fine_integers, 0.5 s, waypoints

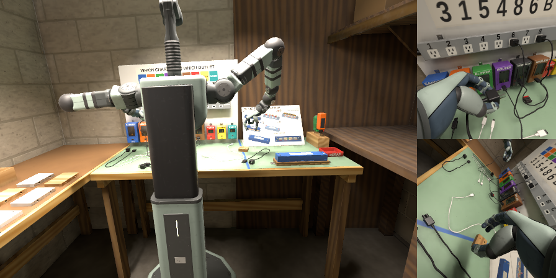R 332 -378 174, 0 0 -100, 42 91 0, 38, tips 13 14 104, 20 65 105, 5 65 105, -8 34 55. L 436 273 231, 12 -67 -73, -99 -16 -1, 20, tips 12 -21 104, 20 -54 106, 6 -54 105, -8 -36 47. Base. Camera -906 -188 447, 97 5 -25, 4 -100 -5
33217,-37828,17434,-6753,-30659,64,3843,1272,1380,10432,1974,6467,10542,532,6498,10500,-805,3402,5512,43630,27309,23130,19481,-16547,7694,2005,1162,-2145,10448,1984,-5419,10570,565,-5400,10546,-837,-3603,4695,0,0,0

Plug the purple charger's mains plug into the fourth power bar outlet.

33239,-37854,17419,-6753,-30658,55,3863,1251,1464,10441,1947,6430,10545,542,6508,10512,-803,3355,5452,50622,26312,26785,22898,-12726,9271,524,1362,-3942,9941,1873,-4607,10348,490,-4652,10247,-834,-3550,4746,-2,10,1
